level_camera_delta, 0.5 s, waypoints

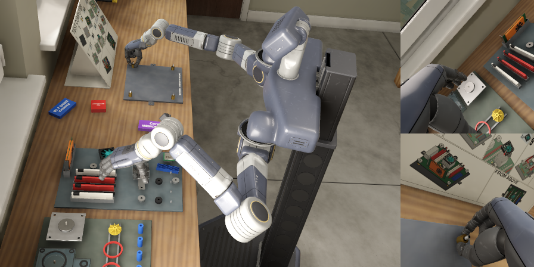R -162 1269 1873, 0 100 0, -92 0 38, 3, tips 15 33 124, 16 58 125, 7 45 63, -10 43 56, -22 42 51. L -97 1046 979, 0 100 0, 98 0 -20, 96, tips 15 12 123, 21 -106 124, 4 -106 125, -13 -107 122, -28 -104 102. Base. Camera 1293, 7 66 75, 99 -11 0

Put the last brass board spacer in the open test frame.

R500499500500500500511t500493500i499509500m500499504r500499503l500498503 L500500500 B500500500
